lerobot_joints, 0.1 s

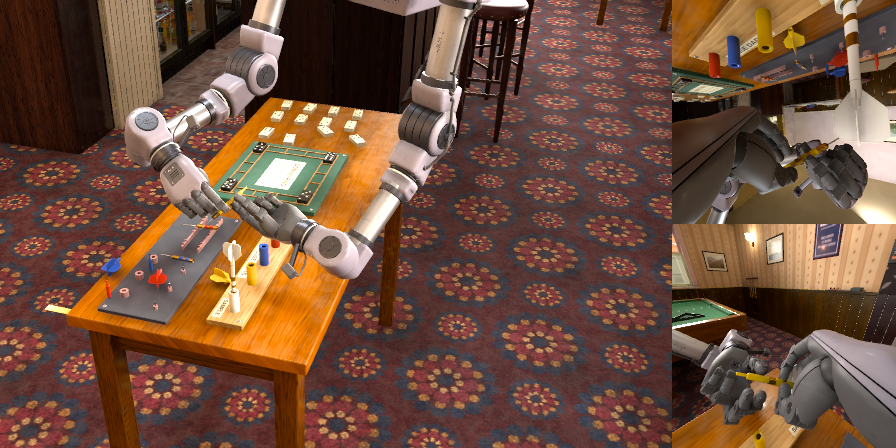R joints 18 -1 61 -123 87 125, 437 -3 191, -46 43 -78, 52 84 15, 0, tips 15 38 108, 21 53 110, 5 45 63, -12 43 56, -28 41 51. L joints 3 -2 47 -82 88 -97, 404 0 204, 41 -68 60, 36 73 58, 16, tips 15 -31 125, 22 -62 125, 5 -62 125, -11 -40 66, -27 -38 59. Torso joints 657. Base. Camera 1217 1006 940, -63 -58 -52, -69 73 2
{"right_j1.pos": 18.0, "right_j2.pos": -1.3, "right_j3.pos": 61.4, "right_j4.pos": -123.2, "right_j5.pos": 86.9, "right_j6.pos": 125.5, "right_grip.pos": 0, "right_thumb_x.pos": 15.0, "right_thumb_y.pos": 37.7, "right_thumb_z.pos": 107.8, "right_index_x.pos": 21.4, "right_index_y.pos": 53.4, "right_index_z.pos": 109.8, "right_middle_x.pos": 5.0, "right_middle_y.pos": 44.6, "right_middle_z.pos": 62.8, "right_ring_x.pos": -11.8, "right_ring_y.pos": 42.8, "right_ring_z.pos": 55.9, "right_little_x.pos": -27.9, "right_little_y.pos": 40.8, "right_little_z.pos": 50.8, "left_j1.pos": 3.4, "left_j2.pos": -2.4, "left_j3.pos": 46.9, "left_j4.pos": -81.7, "left_j5.pos": 88.2, "left_j6.pos": -97.0, "left_grip.pos": 17, "left_thumb_x.pos": 15.4, "left_thumb_y.pos": -31.3, "left_thumb_z.pos": 124.7, "left_index_x.pos": 21.8, "left_index_y.pos": -62.2, "left_index_z.pos": 124.9, "left_middle_x.pos": 5.0, "left_middle_y.pos": -62.2, "left_middle_z.pos": 125.2, "left_ring_x.pos": -11.3, "left_ring_y.pos": -39.8, "left_ring_z.pos": 65.7, "left_little_x.pos": -27.1, "left_little_y.pos": -37.9, "left_little_z.pos": 59.2, "t1.pos": 656.7, "forward.pos": 0.0, "left.pos": 0.0, "turn_left.pos": 0.0}

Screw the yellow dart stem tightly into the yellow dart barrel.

{"right_j1.pos": 20.3, "right_j2.pos": -1.6, "right_j3.pos": 57.6, "right_j4.pos": -123.8, "right_j5.pos": 89.1, "right_j6.pos": 123.0, "right_grip.pos": 0, "right_thumb_x.pos": 20.0, "right_thumb_y.pos": 55.6, "right_thumb_z.pos": 97.3, "right_index_x.pos": 20.4, "right_index_y.pos": 36.9, "right_index_z.pos": 97.8, "right_middle_x.pos": 5.0, "right_middle_y.pos": 45.2, "right_middle_z.pos": 62.3, "right_ring_x.pos": -11.9, "right_ring_y.pos": 42.8, "right_ring_z.pos": 56.0, "right_little_x.pos": -27.9, "right_little_y.pos": 40.7, "right_little_z.pos": 50.9, "left_j1.pos": 4.5, "left_j2.pos": -3.3, "left_j3.pos": 42.6, "left_j4.pos": -78.8, "left_j5.pos": 89.3, "left_j6.pos": -103.2, "left_grip.pos": 17, "left_thumb_x.pos": 15.5, "left_thumb_y.pos": -31.3, "left_thumb_z.pos": 124.8, "left_index_x.pos": 21.5, "left_index_y.pos": -62.1, "left_index_z.pos": 124.8, "left_middle_x.pos": 5.0, "left_middle_y.pos": -62.4, "left_middle_z.pos": 125.3, "left_ring_x.pos": -11.4, "left_ring_y.pos": -39.8, "left_ring_z.pos": 65.8, "left_little_x.pos": -27.4, "left_little_y.pos": -37.8, "left_little_z.pos": 59.3, "t1.pos": 656.7, "forward.pos": 0.0, "left.pos": 0.1, "turn_left.pos": 0.0}
